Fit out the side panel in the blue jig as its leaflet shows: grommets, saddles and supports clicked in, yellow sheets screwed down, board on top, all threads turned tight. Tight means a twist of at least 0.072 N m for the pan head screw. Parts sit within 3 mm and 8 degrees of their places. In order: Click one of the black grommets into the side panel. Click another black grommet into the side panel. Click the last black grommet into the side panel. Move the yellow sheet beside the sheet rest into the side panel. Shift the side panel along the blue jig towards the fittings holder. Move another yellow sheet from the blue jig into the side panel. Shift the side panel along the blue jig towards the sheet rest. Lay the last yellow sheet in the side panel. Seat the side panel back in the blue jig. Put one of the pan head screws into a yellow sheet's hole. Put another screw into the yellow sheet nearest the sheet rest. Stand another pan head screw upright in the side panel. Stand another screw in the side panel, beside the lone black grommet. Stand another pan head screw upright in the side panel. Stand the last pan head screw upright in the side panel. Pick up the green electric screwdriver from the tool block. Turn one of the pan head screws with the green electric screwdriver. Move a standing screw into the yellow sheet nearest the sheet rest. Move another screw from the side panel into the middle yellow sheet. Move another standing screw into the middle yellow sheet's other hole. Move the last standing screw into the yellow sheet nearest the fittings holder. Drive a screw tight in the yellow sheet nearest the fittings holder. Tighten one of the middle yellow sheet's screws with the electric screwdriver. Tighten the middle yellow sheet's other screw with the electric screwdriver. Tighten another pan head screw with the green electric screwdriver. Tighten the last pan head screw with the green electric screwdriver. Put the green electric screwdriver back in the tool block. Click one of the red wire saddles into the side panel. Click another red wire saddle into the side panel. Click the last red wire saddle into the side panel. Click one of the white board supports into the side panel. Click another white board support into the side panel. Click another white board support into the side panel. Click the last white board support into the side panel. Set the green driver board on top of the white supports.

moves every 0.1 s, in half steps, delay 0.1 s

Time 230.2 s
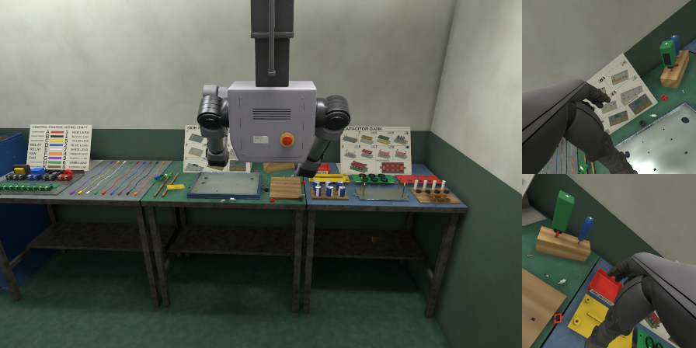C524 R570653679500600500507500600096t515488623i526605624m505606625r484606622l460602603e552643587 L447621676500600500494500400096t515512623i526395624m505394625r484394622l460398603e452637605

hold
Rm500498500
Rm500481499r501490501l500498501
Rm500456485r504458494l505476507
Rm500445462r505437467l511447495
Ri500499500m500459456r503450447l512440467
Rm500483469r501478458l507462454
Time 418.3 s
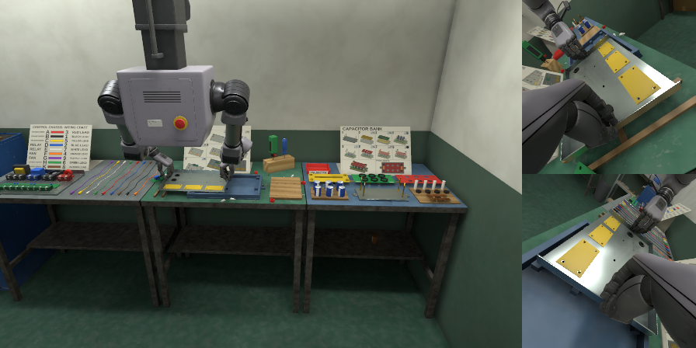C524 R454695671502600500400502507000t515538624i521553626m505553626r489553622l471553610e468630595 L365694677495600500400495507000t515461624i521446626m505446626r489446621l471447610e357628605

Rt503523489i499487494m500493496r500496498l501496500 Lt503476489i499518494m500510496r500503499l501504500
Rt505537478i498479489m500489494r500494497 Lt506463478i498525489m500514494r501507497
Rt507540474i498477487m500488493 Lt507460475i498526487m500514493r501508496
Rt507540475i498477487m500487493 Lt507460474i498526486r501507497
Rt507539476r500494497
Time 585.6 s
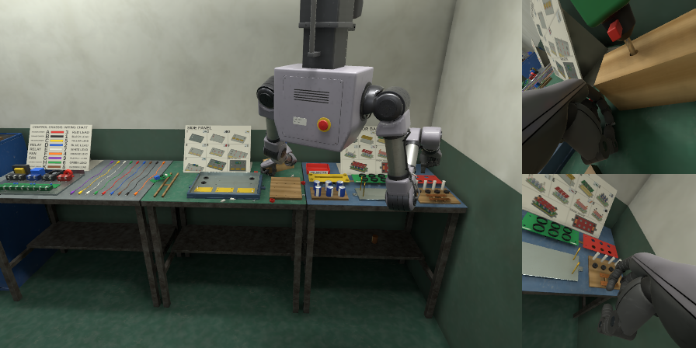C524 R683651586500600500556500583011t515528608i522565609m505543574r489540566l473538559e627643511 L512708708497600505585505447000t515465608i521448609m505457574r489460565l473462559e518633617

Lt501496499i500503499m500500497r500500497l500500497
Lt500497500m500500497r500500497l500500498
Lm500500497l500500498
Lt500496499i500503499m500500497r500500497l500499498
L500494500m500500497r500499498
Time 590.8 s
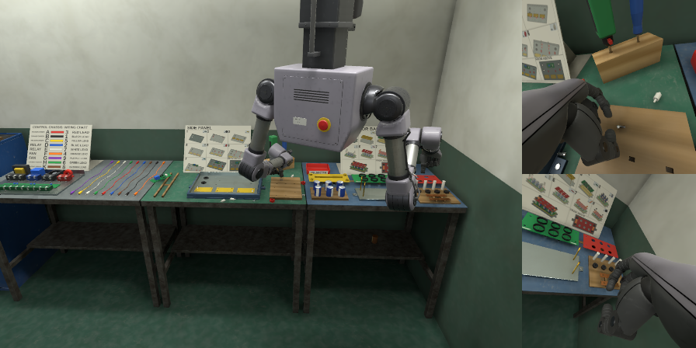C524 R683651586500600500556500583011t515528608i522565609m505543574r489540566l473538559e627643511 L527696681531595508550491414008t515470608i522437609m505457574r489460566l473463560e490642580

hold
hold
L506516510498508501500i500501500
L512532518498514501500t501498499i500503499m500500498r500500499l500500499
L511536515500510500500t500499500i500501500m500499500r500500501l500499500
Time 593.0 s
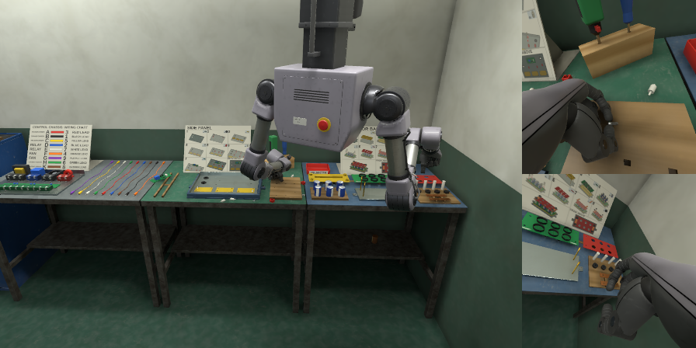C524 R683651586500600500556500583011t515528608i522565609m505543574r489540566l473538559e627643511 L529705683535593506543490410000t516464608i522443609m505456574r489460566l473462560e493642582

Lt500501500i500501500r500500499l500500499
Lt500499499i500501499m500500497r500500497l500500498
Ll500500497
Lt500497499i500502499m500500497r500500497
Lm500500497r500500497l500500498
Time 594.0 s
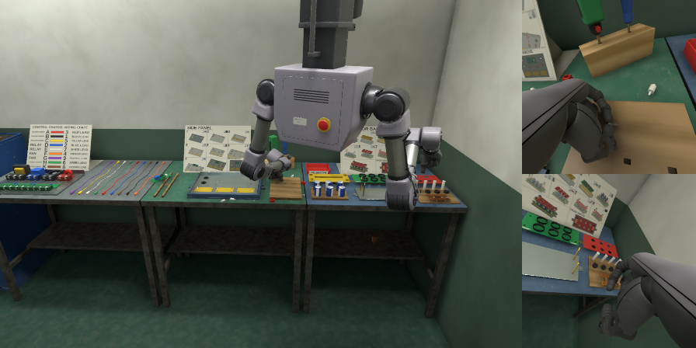C524 R683651586500600500556500583011t515528608i522565609m505543574r489540566l473538559e627643511 L529704683535593506543489410000t515463608i522445609m505456568r488459560l473461555e492642582

L500458500
L498472499
hold
hold
hold
L468484481496496509500
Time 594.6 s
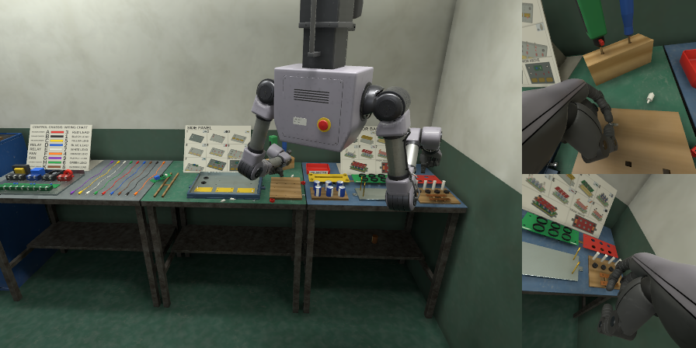C524 R683651586500600500556500583011t515528608i522565609m505543574r489540566l473538559e627643511 L529697683535593506543489410000t516463608i522445609m505456568r488459560l473461555e490642582

L436470460493492519500
L422472451491490525500
L422478451490488524500
L424484451490488524500
L420488452490490524500
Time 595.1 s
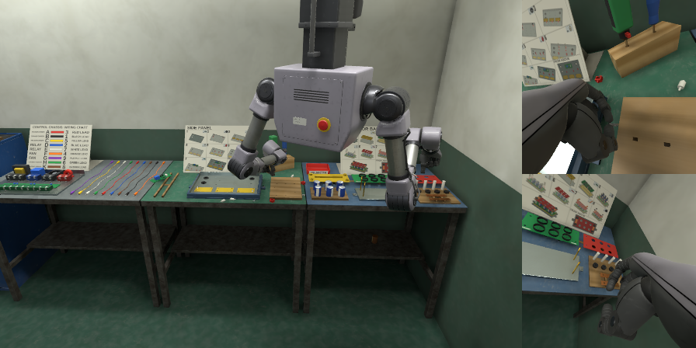C524 R683651586500600500556500583011t515528608i522565609m505543574r489540566l473538559e627643511 L515692674521598502550491414000t516463608i522445609m505456568r488459560l473461555e478638577

L420492450490490524500
L422494451490488524500t500498499i500503499
L420498450490488524500
L421504453490490524500l500500499
L421510453489490526500i500502499
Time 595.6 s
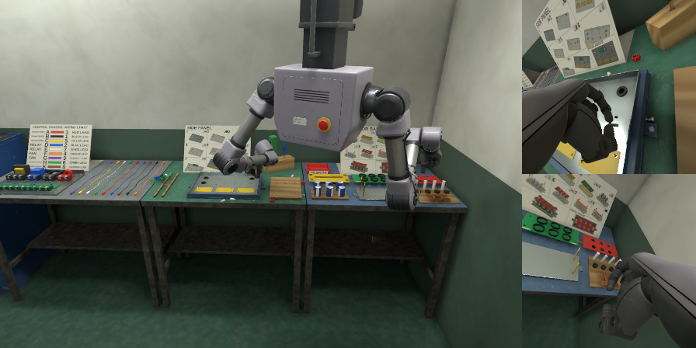C524 R683651586500600500556500583011t515528608i522565609m505543574r489540566l473538559e627643511 L490690659497600494561497421000t515463608i522445609m505456568r488459560l473461555e463629573

L429518457490490524500
L452530469494492515500
L472538482498496508500
L489534493499498504500
L498524499
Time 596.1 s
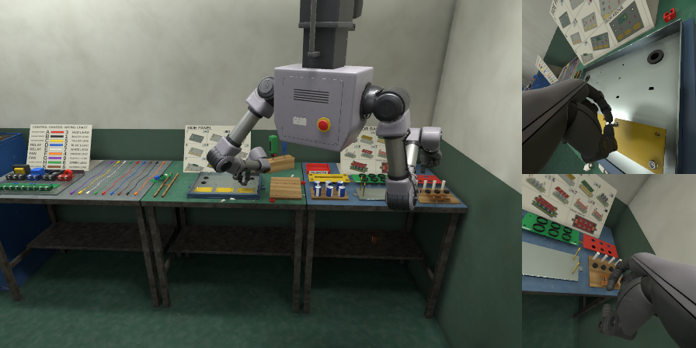C524 R683651586500600500556500583011t515528608i522565609m505543574r489540566l473538559e627643511 L473696649481597486567502426000t515463608i522445609m505456568r488459560l473461554e460626568

L502512501
hold
hold
L495496505497502505500
L490494508493502511500
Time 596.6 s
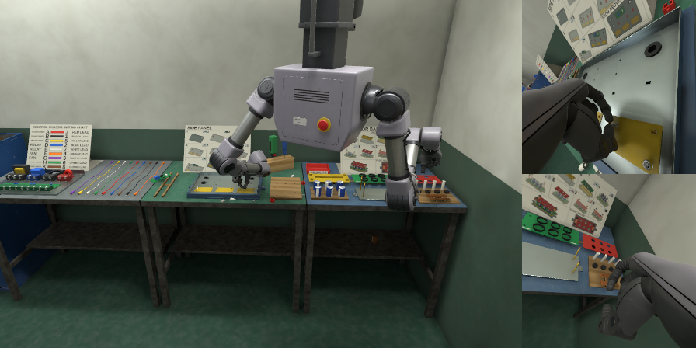C524 R683651586500600500556500583011t515528608i522565609m505543574r489540566l473538559e627643511 L473699649480597486567503426000t515463608i522445609m505456568r488459560l473461554e462628568

L485494511492500516500
L483498508491500518500
L488504505495502511500
L491508502
hold
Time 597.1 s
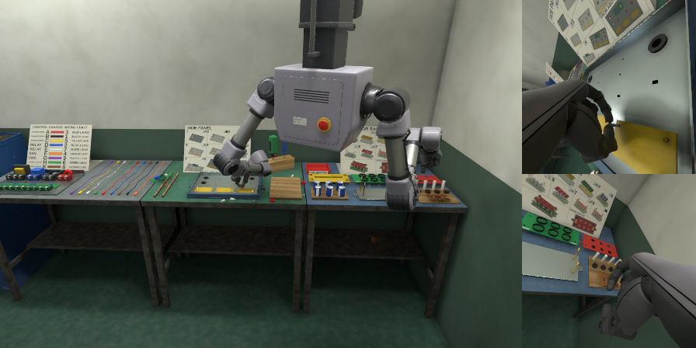C524 R683651586500600500556500583011t515528608i522565609m505543574r489540566l473538559e627643511 L469698651469593480566506425000t515463608i522445609m505456568r488459560l473461554e465631571

hold
hold
hold
L498502499
L496504501
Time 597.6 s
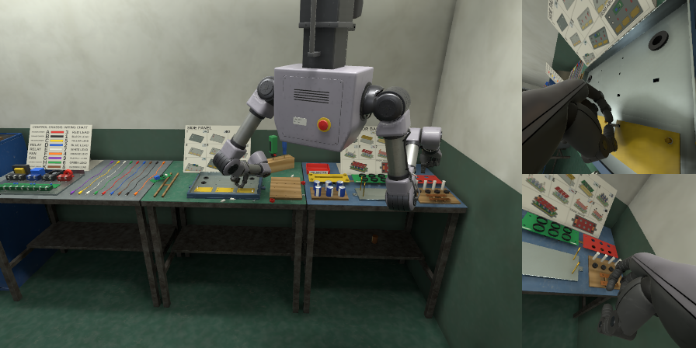C524 R683651586500600500556500583011t515528608i522565609m505543574r489540566l473538559e627643511 L468699651469593480566506425000t515463608i522445609m505456568r488459560l473461554e465630571

hold
L500502500499500504500
L502502501494500515500
L504502501487502527500
L505500503483504533500
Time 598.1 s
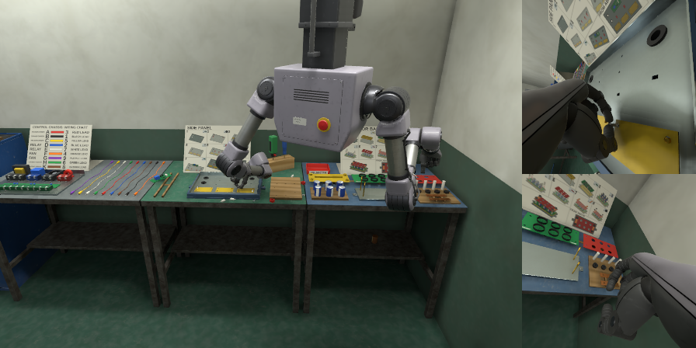C524 R683651586500600500556500583011t515528608i522565609m505543574r489540566l473538559e627643511 L468699651461589477565509424000t515463608i522445609m505456568r488459560l473461554e468632571

L505500503483504535500
L504502501483504535500
L504502501485504533500
L504504501485504533500
L504504501484502531500
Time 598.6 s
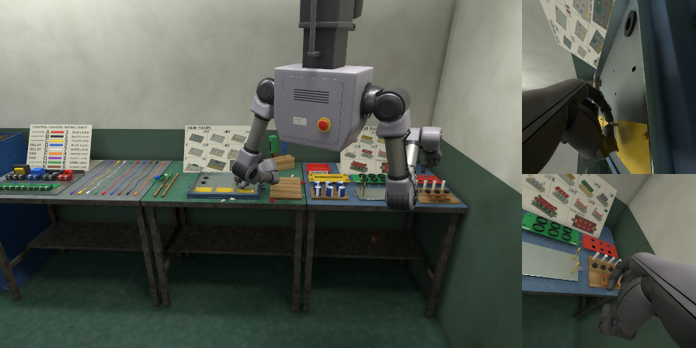C524 R683651586500600500556500583011t515528608i522565609m505543574r489540566l473538559e627643511 L468699651434568466558516420000t515463608i522445609m505456568r488459560l473461554e484640576

L502502501491502518500
hold
L498500499499500502500
hold
hold
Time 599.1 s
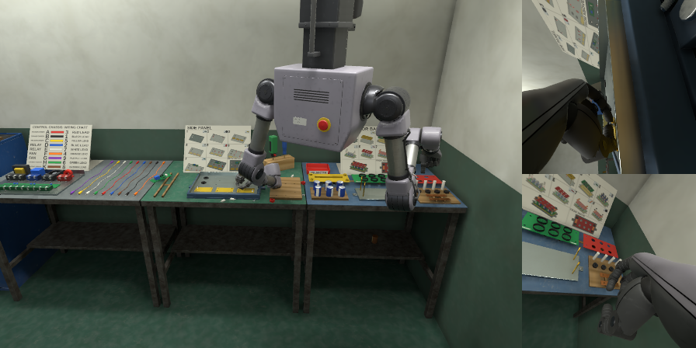C524 R683651586500600500556500583011t515528608i522565609m505543574r489540566l473538559e627643511 L468699651427557463555518419000t515463608i522445609m505456568r488459560l473461554e491642579

L500502500498500501500
L501502498497500505500
L504502499
L504502501499500502500
hold
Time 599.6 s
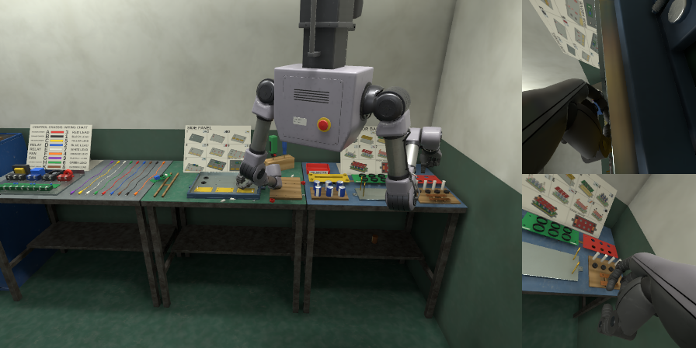C524 R683651586500600500556500583011t515528608i522565609m505543574r489540566l473538559e627643511 L469699651425555462555518418000t515463608i522445609m505456568r488459560l473461554e492642580

hold
L501500498
L501500496
hold
L501500498
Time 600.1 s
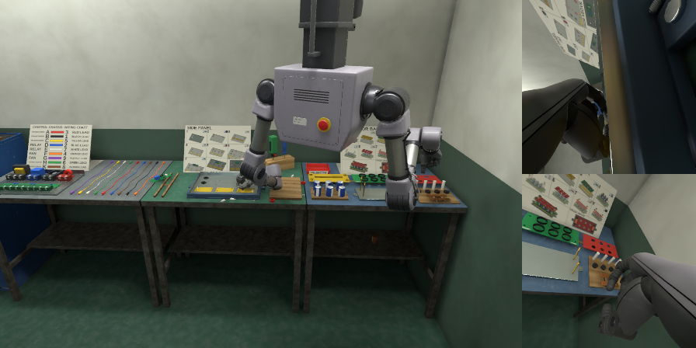C524 R683651586500600500556500583011t515528608i522565609m505543574r489540566l473538559e627643511 L469699651425554462555518418000t515463608i522445609m505456568r488459560l473461554e492642580

hold
hold
hold
hold
L502500501
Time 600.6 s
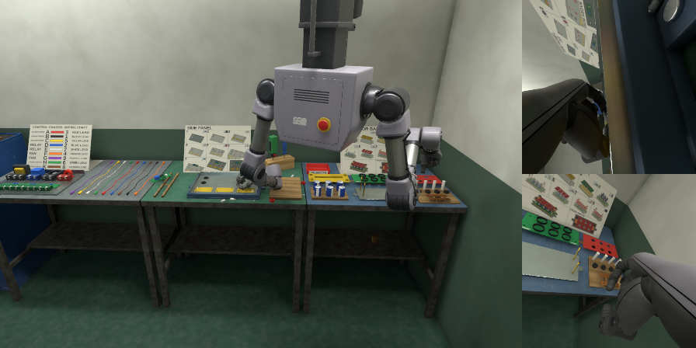C524 R683651586500600500556500583011t515528608i522565609m505543574r489540566l473538559e627643511 L469699651425554462555519418000t515463608i522445609m505456568r488459560l473461554e492642579

L504500501
hold
hold
hold
hold
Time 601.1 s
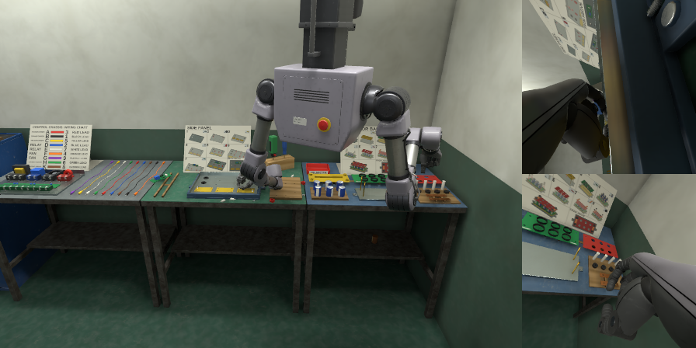C524 R683651586500600500556500583011t515528608i522565609m505543574r489540566l473538559e627643511 L469699651425554462555519418000t515463608i522445609m505456568r488459560l473461554e493643579

L502500501
L501502502
L503502503
hold
Ll500500501
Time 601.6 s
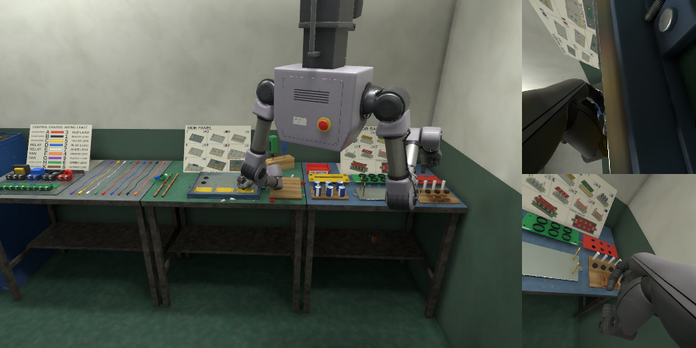C524 R683651586500600500556500583011t515528608i522565609m505543574r489540566l473538559e627643511 L470699651425554462555519418000t515462607i521447609m505456568r488459560l473461554e493643580

Lt500499500i500501500
Lt500499501i500502501m500500507r500501506l500501505
Lt500497501i500503501l500501505
Lt500497501
L500498500t500503500i500495500r500500501
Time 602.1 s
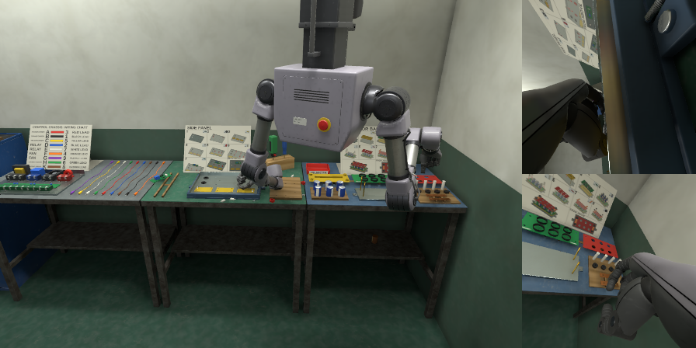C524 R683651586500600500556500583011t515528608i522565609m505543574r489540566l473538559e627643511 L470699651425554462555519418000t515460608i521449610m505457574r489460566l473462559e493643580

L504494501t500507500i501491500
L505490503t500508500i501491500
L503488503
L500486500503500497500
L497486497510500484500
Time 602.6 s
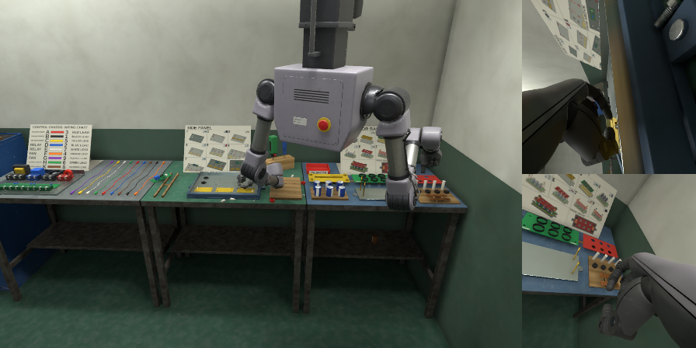C524 R683651586500600500556500583011t515528608i522565609m505543574r489540566l473538559e627643511 L471697651425555463555519418005t515468609i522439610m505456574r489460566l473462560e493643580

L495488497515498475500
L491492494518498472500
L491494494518498472500
L492494492518498472500
L493494494518498472500
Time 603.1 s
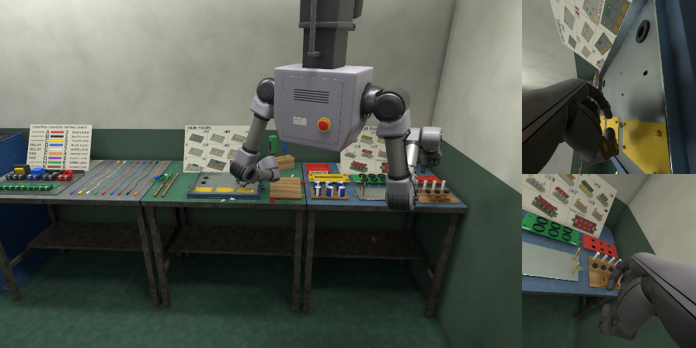C524 R683651586500600500556500583011t515528608i522565609m505543574r489540566l473538559e627643511 L470695650442576472560517422005t515468609i522439610m505456574r489460566l473462560e482639574

L491496494518498472500
L491496494518498470500
L491496494520498470500
L491496494520498472500
L491496494518500472500
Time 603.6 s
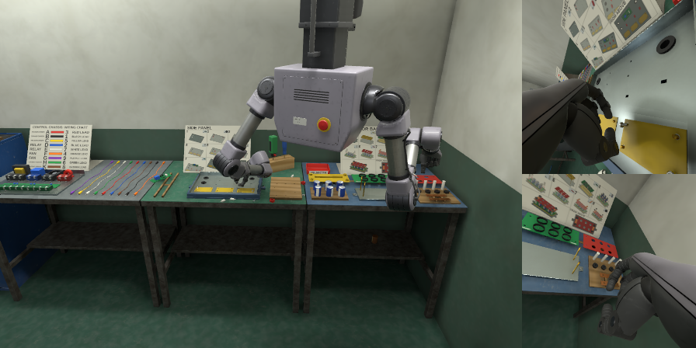C524 R683651586500600500556500583011t515528608i522565609m505543574r489540566l473538559e627643511 L468695649465593486565513426005t515468609i522439610m505456574r489460566l473462560e465631568

L493496494515500473500
hold
hold
L502502501501500498500
L498500499
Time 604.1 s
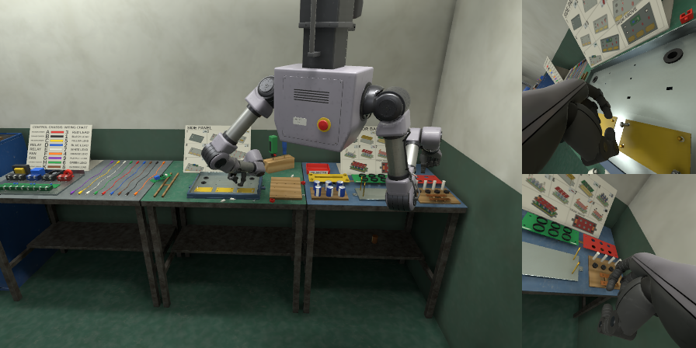C524 R683651586500600500556500583011t515528608i522565609m505543574r489540566l473538559e627643511 L468694649480598495567510427005t515468609i522439610m505456574r489460566l473462560e454622566

hold
L499502502500502500500t500502500i500499500
L502510509500510494500
L501518513499516489500t500501500i500499500
L500524508498512493500
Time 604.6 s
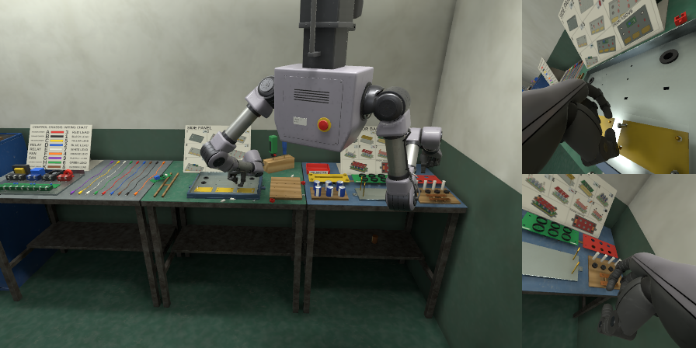C524 R683651586500600500556500583011t515528608i522565609m505543574r489540566l473538559e627643511 L468696650483598495564507423007t515470609i522438610m505456574r489460566l473462560e453620567

L501526502
L502524499
L501516498
hold
L500502500
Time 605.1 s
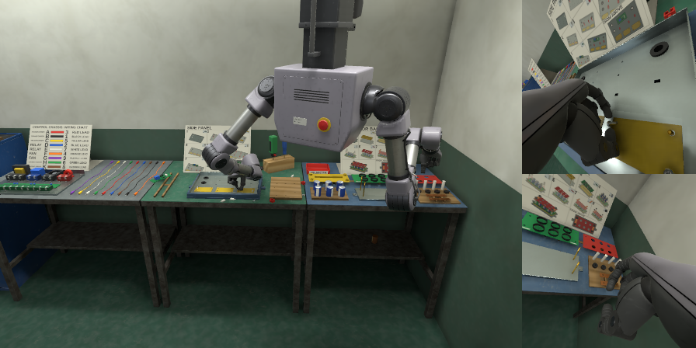C524 R683651586500600500556500583011t515528608i522565609m505543574r489540566l473538559e627643511 L468701650484599495561506421007t515469608i522438610m505456574r489460566l473462560e455622566

L500502500t500498500i500503500
Lt500495501i499505500
Li499505500
Lt500497500i500500499
Lt500498500
Lt500498500
Lt500498500
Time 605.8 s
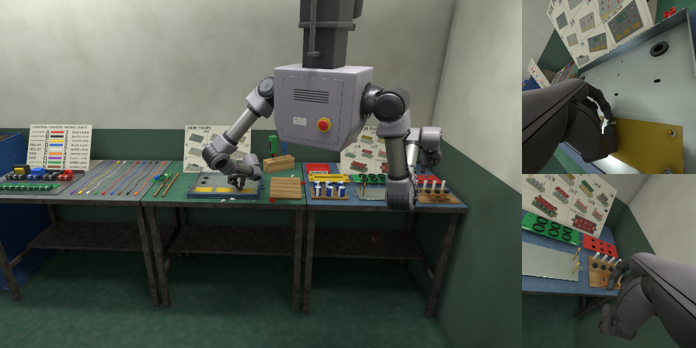C524 R683651586500600500556500583011t515528608i522565609m505543574r489540566l473538559e627643511 L468702650485599495561506421000t515464608i522440609m505456574r489460566l473462560e455622566

Lt500497500
hold
Lt500497501
hold
Lt500497500
Lt501501500
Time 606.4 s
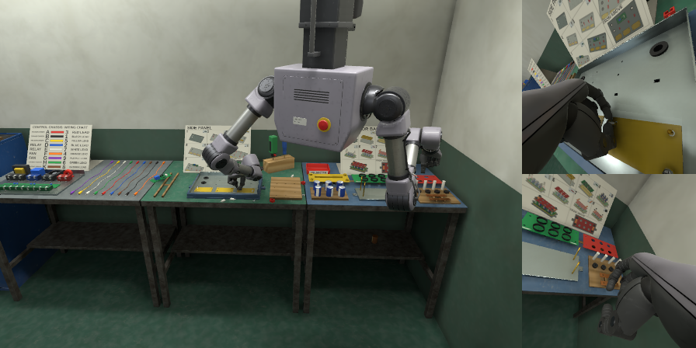C524 R683651586500600500556500583011t515528608i522565609m505543574r489540566l473538559e627643511 L468702650484599495561506421000t515459608i522440609m505456574r489460566l473462560e455622566

Lt501499499i500503499m500500499r500500499l500500499
Lt501498498i500505498m500500497r500500497l500500497
hold
Lt500499499i500502499m500500497r500500497l500500497
Lm500500497r500500497l500500498
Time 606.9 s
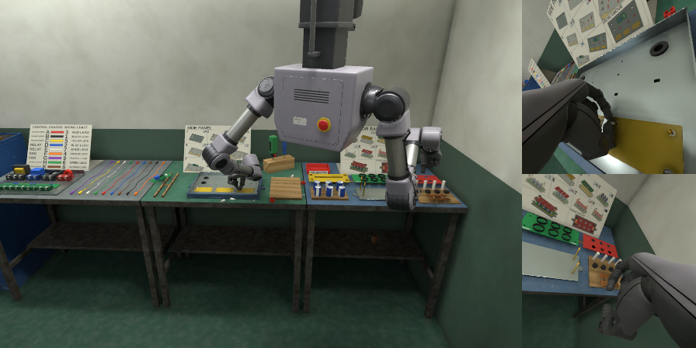C524 R683651586500600500556500583011t515528608i522565609m505543574r489540566l473538559e627643511 L468702650484599495561506421000t515459608i522441609m505456572r489460564l473462557e455622566

Lm500500497l500499498
Lm500500497r500499498
hold
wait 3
L502500501m500500499r500500499l500500499
hold
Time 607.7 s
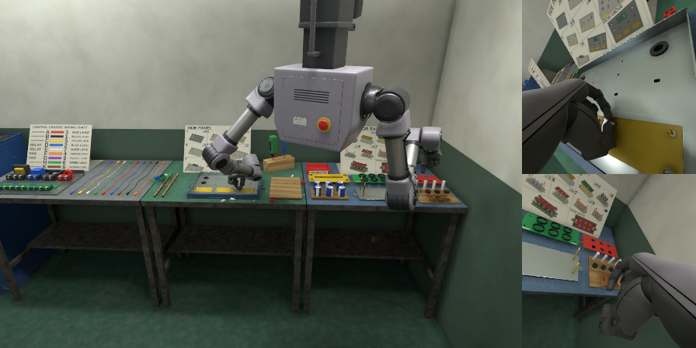C524 R683651586500600500556500583011t515528608i522565609m505543574r489540566l473538559e627643511 L468702650484599495561506421000t515459607i522441609m505456567r488459560l473461555e455622566

Li500503499
hold
Li500502499
Lt501499500
L502498501m500500501r500500501l500500501
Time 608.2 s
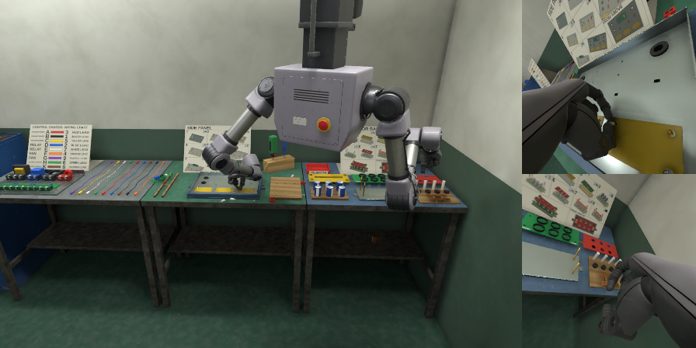C524 R683651586500600500556500583011t515528608i522565609m505543574r489540566l473538559e627643511 L468702650484599495561506421000t515460607i522441609m505456567r488459559l473461554e455622566

hold
Lt500499500
hold
hold
hold
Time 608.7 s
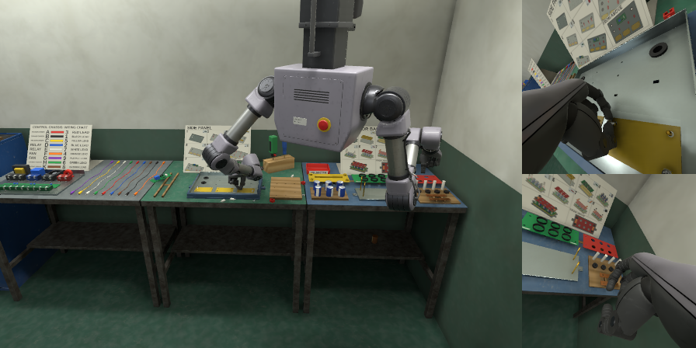C524 R683651586500600500556500583011t515528608i522565609m505543574r489540566l473538559e627643511 L468701650484599495561506421000t516460608i522441609m505456567r488459560l473461555e455622566

hold
L500498500
hold
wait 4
L498494499
L498490499
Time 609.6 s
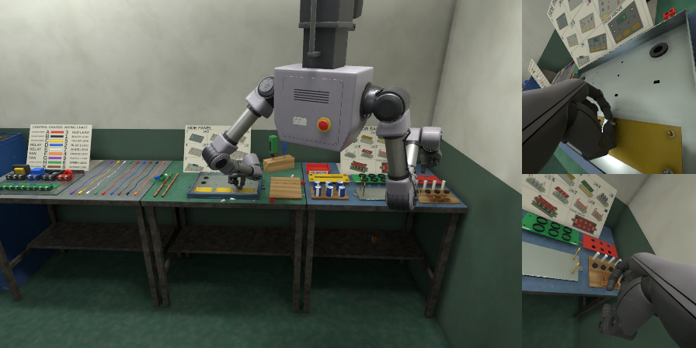C524 R683651586500600500556500583011t515528608i522565609m505543574r489540566l473538559e627643511 L468701650484599495561506421000t516460608i522441609m505456567r488459560l473461555e455622566

L500486500
L501484498
L501490498
hold
hold
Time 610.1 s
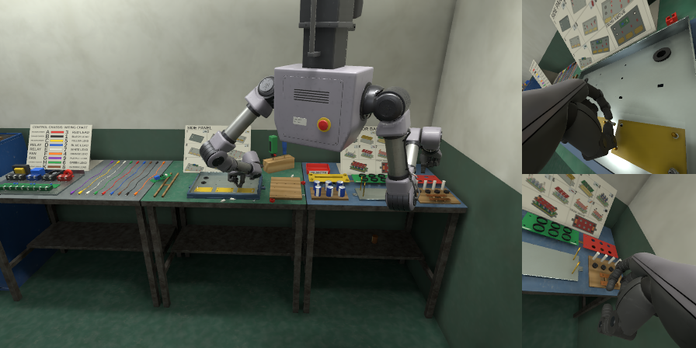C524 R683651586500600500556500583011t515528608i522565609m505543574r489540566l473538559e627643511 L468698650484599495561506421000t516460608i522441609m505456567r488459560l473461555e452620567

L529500493
L554502485501500498500
L554508483
L534510488
L514512495
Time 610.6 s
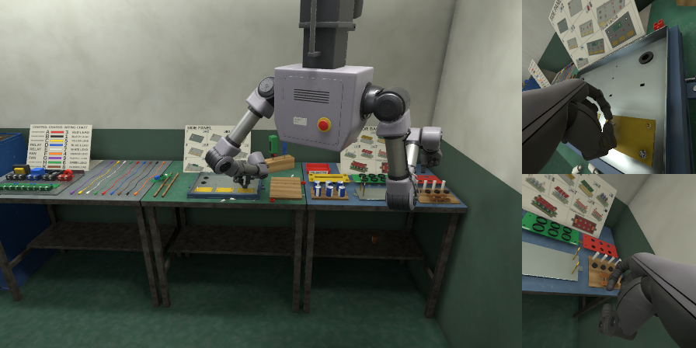C524 R683651586500600500556500583011t515528608i522565609m505543574r489540566l473538559e627643511 L477698648485599495561505421000t516460608i522441609m505456567r488459560l473461555e460626563

L504514499
L500510500
hold
hold
hold
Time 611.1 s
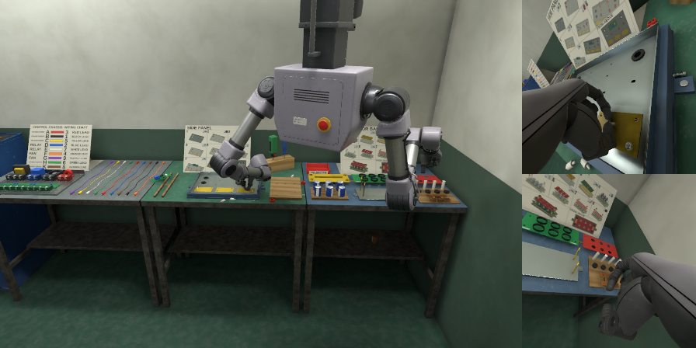C524 R683651586500600500556500583011t515528608i522565609m505543574r489540566l473538559e627643511 L479701647485599495561505421000t516460608i522441609m505456567r488459560l473461555e463628561

Li500501499
Lt500499500i500501500
Lt500501500i500499500
hold
Lt500502500i500499500
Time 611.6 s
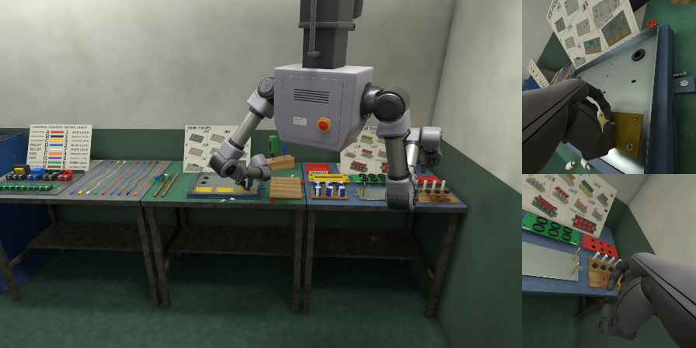C524 R683651586500600500556500583011t515528608i522565609m505543574r489540566l473538559e627643511 L479701647485599495561505421000t516460608i522441609m505456567r488459560l473461555e463628561

Lt500506500i500497500m500500502r500500502l500500501
Lt500508500i500496500m500500504r500501504l500501503
Li500498500m500500505r500501504l500501504
Lm500500504r500501503
Li500501500m500500503r500500502l500500502
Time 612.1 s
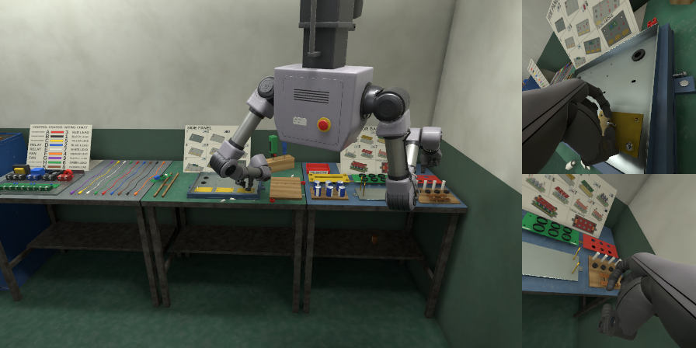C524 R683651586500600500556500583011t515528608i522565609m505543574r489540566l473538559e627643511 L479701647485599495561505421006t515468608i522437609m505456572r489460564l473462558e463628561

L500498500
L500490500r500500501
L501478498
L501472498
L501470498
L499476487
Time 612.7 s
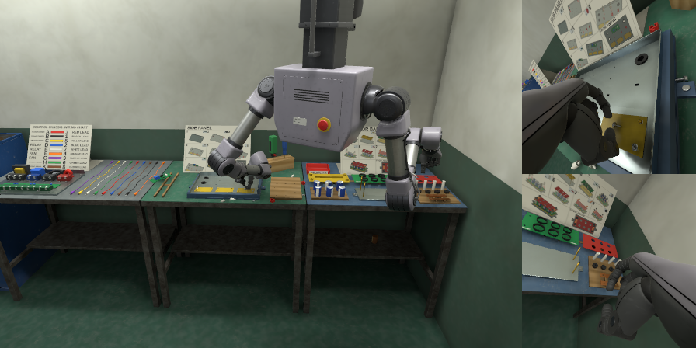C524 R683651586500600500556500583011t515528608i522565609m505543574r489540566l473538559e627643511 L479697647485599495561505421006t515469608i522438609m505456574r489460566l473462559e461626561

L496484476
L497492481
hold
hold
hold
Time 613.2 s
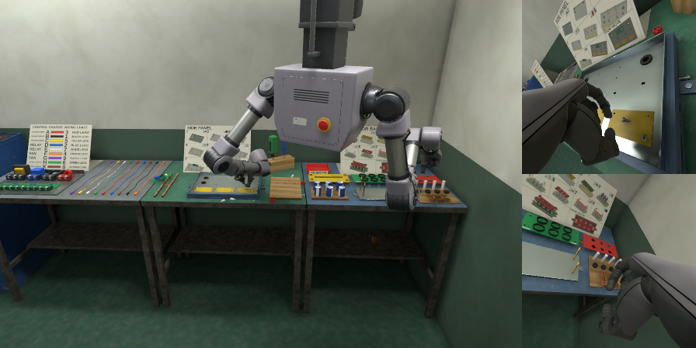C524 R683651586500600500556500583011t515528608i522565609m505543574r489540566l473538559e627643511 L478693643485599495561505421006t515469608i522438609m505456574r489460566l473462559e458623559

B499500500
B492500500
B478500500
B463499500
L494502490500500500500 B451499500
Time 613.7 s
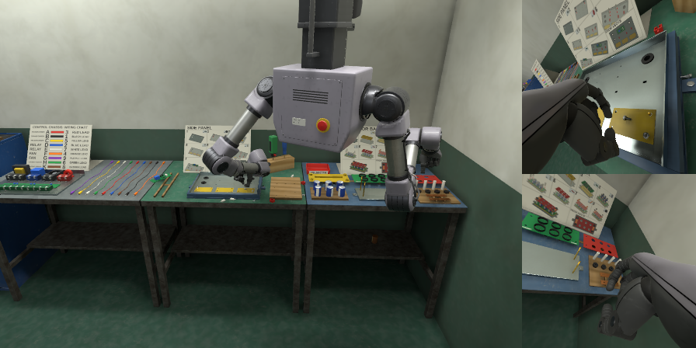C524 R681650584500600500556500583011t515528608i522565609m505543574r489540566l473538559e625643507 L477693641485599496561505421006t515469608i522438609m505456574r489460566l473462559e455623556

B445499500
B445500500
B449500500
B457500500
B470499500
